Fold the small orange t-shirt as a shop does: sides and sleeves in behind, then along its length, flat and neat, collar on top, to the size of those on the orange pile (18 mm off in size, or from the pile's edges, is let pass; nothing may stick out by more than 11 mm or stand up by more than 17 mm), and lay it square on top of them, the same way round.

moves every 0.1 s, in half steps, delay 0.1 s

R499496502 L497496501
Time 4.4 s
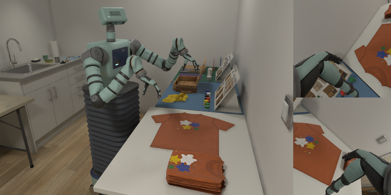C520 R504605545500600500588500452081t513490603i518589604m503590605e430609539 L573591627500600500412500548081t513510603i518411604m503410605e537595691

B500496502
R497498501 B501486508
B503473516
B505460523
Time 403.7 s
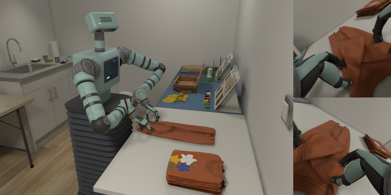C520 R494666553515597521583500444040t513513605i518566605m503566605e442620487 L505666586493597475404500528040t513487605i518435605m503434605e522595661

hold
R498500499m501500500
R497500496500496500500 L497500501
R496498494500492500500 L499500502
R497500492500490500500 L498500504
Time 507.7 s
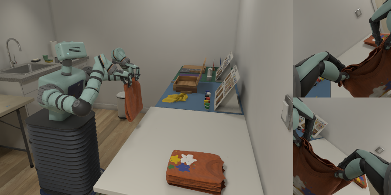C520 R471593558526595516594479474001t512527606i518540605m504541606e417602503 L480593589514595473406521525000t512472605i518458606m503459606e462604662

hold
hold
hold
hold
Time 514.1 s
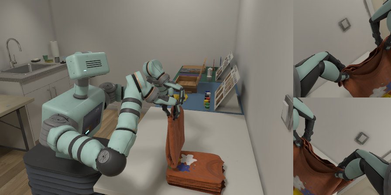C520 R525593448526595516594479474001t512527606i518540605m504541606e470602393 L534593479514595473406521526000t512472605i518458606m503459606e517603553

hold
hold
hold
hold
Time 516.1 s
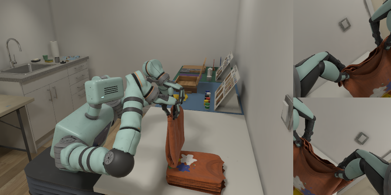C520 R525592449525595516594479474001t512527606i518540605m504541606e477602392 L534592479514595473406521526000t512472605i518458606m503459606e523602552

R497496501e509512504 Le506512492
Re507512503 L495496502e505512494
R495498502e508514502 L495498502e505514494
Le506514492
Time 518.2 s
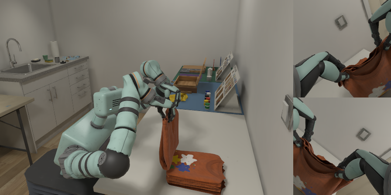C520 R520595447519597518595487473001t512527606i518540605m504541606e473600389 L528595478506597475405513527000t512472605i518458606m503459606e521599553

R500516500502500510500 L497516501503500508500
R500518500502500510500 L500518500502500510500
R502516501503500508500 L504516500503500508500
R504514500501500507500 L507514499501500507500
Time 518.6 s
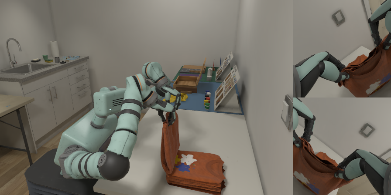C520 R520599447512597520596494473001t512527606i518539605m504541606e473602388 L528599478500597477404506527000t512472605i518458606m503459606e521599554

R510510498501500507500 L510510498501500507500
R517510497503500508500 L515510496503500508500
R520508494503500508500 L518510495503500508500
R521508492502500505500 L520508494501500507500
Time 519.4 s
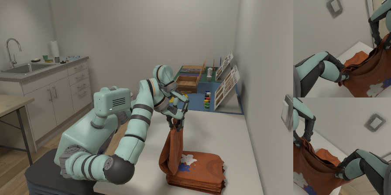C520 R527604445502597523596505473001t512526606i518539605m504541606e477606389 L535604476490597480404495527000t512472605i518458606m503460606e524604552

R515508496500500504500 L513508495502500505500
R512506497500500504500 L512508497500500504500e509522485
R512508497502500505500 L512508497500500504500
R513508495 L512508497500500504500
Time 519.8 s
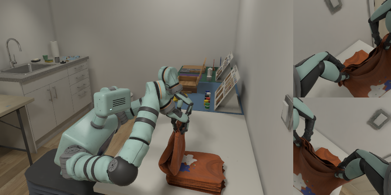C520 R531607444497597524596510473001t512526606i518539605m504541606e479608390 L540607475485597481404490527000t512472605i518458606m503460606e525606550

R512508497501500503500 L512508497502500505500
R510506498502500505500 L511506496
R510506498502500505500 L511506496501500503500
R510506498500500504500 L510506498500500504500
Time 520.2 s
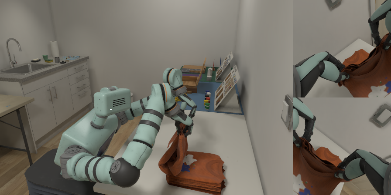C520 R534609443493596525595514473001t512526606i518539605m504541606e480610391 L543610474481597482405487527000t512471605i518458606m503460606e526608548

R505504498 L505504498501500503500
hold
hold
hold
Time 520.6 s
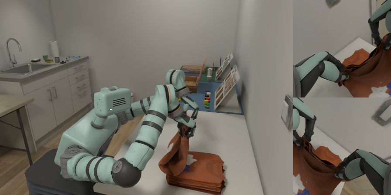C520 R536611443491596525595516473001t512526606i518539605m504541606e481611392 L545611473479596483405484527000t512471605i518458605m503460606e526609547

hold
hold
R500496500 L499496502
R505496498501500503500 L504496500501500503500
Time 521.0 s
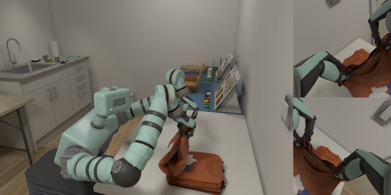C520 R536611443491596525595516473001t512526606i518539605m504541606e481611392 L544611473479596483405485527000t512471605i518458605m503460606e526609547

R512498497503500504500 L512498499502500505500
R515500496502500505500 L515498496502500505500
R517500497502500505500 L518500495500500504500
R517498497502500505500 L517500497500500504500
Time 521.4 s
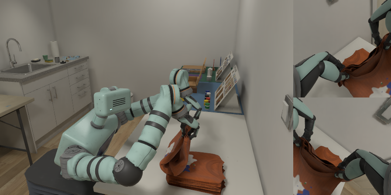C520 R539611442488596527594519473001t512526606i518539605m504541605e482611393 L548611473476596484406481527000t512471605i518458605m503460606e526609545

R516500494502500505500 L515500496502500505500
R518502495502500505500 L517500497502500505500
R518502495502500505500 L518502495502500505500
R518502495502500505500e518514522 L518504495501498507500
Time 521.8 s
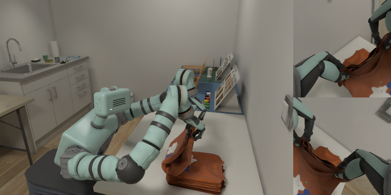C520 R543612441484594529593524474001t512526606i518539605m504541605e484611396 L552612472471595485407476527000t512471605i518458605m503460606e526610542

R516504494502500505500e517512521 L515504496502498505500e503512475
R515506496500500504500 L515506496502500505500
R515508496500500504500 L515508496
R515510496500500504500 L512508497500500504500
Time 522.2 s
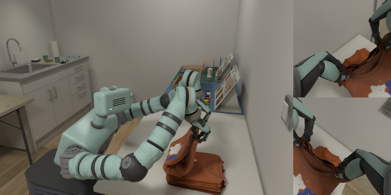C520 R547614440479593529592528474001t512526606i518539605m504541605e487613399 L556614470467593486408471526000t512471605i518458605m503460606e526611538

R512510497502500505500 L512510497502500505500
R511510496 L512512497i498520490
R511510496501500503500 L511512496501500503500
R510510498500500504500 L510510498500500504500
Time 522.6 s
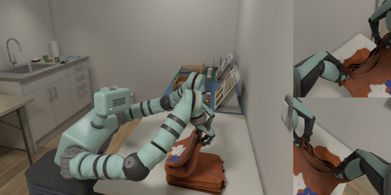C520 R551617438476592531591532475001t512526606i518539605m504541605e488614401 L559617469464592487409468526000t512471605i518458606m503460606e526612535

R507510499 L507510499500500504500
R503506499 Li498520489
R497500501502500501500
L497496501
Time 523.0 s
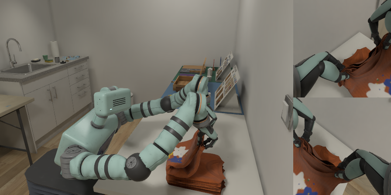C520 R553619438474592531591534475001t512526606i518539605m504541605e489615403 L561619469461591487410465526000t512472605i518458605m503460606e526614534

hold
hold
hold
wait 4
R501502498 L502502501502500501500
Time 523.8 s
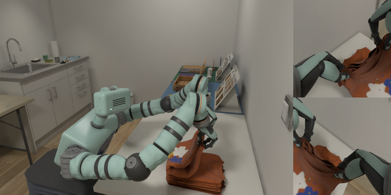C520 R553619438474591531590534475001t512526606i518539605m504541605e489615403 L561619469462591487410466526000t512472605i518458605m503460606e526614534

R505508498499500502500 L504508500
R507510499 L506510501499500502500
R507510499501500503500 L506512501499500502500
R505510498501500503500 L507512499501500503500
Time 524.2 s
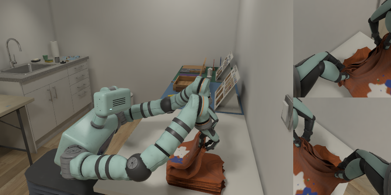C520 R554621438473591531590535475001t512526606i518539605m504541605e490616404 L563621469461591488410465526000t512472605i518458605m503460606e526615533

R505510498 L505510498
R505510498499500502500 L505510498
R507512499 L507512499501500503500
R507514499501500503500 L506514501
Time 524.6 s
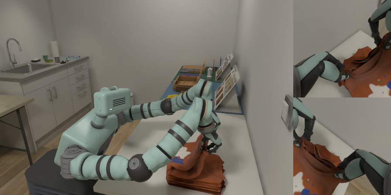C520 R556625437471591531589537475001t512526606i518539604m504541605e491618405 L565625468459591488411463525000t512472605i518458605m503460606e527616531

R508514497 L507514499
R508514497499500502500 L507514499501500503500
R505514498499500502500 L507514499
R505514498501500503500 L507514499
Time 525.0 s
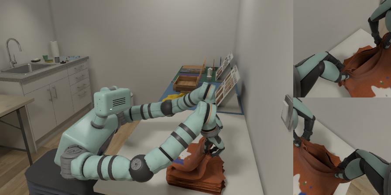C520 R559628436469590531589539475001t512526606i518539604m504541605e492619407 L568628467457590489412461525000t512472605i518458605m503460606e527618530

R507514499 L506516501
R507516499 L506516501501500503500
R507516499e510520516 L507516499
R507516499501500503500 L507516499
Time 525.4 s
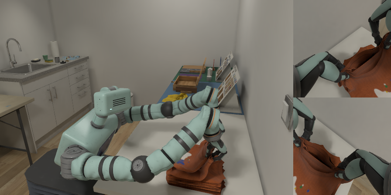C520 R562632436469589532588540475001t512526606i518539604m504541605e493621408 L570633467456589489412459525000t512472605i518458605m503460606e527620528

R505516498 L506514501499498502500
R504514500 L506514501
R504514500499500502500 L504514500502500501500
R505514498 L504514500
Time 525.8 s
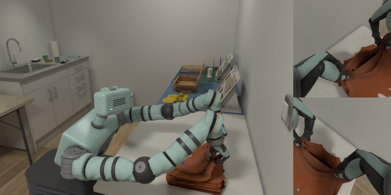C520 R564637435467589532588542475001t512526606i518539604m504541605e494624410 L573637466455589489412458524000t512472605i518458605m503460606e527621527

R504512497 L503514499499500502500
R503514499502500501500 L504514502
R502514501 L504512502
R502512501 L502512501502500501500
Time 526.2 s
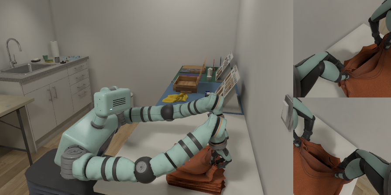C520 R566640435466588533587543476001t512526606i518539604m504541605e495625412 L574640466454588489413457524000t512472605i518458605m503460606e526623525

R501512498 L500512500
R501512498499500502500 L500512500
R500510500 L502512501
R499504502 L499506502499500502500
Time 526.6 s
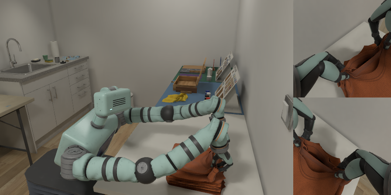C520 R567644434465588533587544476001t512526606i518539604m504541605e496626413 L576644465453588490413457524000t512472605i518458605m503460606e526624524

hold
hold
hold
hold
R493498501
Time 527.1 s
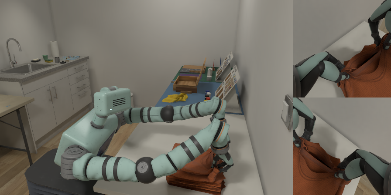C520 R568644435465588532587544476001t512526606i518539604m504541605e496627413 L576644465453587490414456524000t512472605i518458605m503460606e526624523

R490498502 L493498506
hold
hold
R496496500502502501500
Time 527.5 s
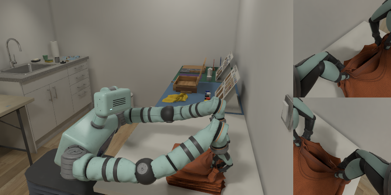C520 R567645435465588532587544476001t512526606i518539604m504541605e496627412 L576645466453587490414456524000t512472605i518458605m503460606e526624524

hold
R493498501500500500500
L494498504
R496502500 L495502502
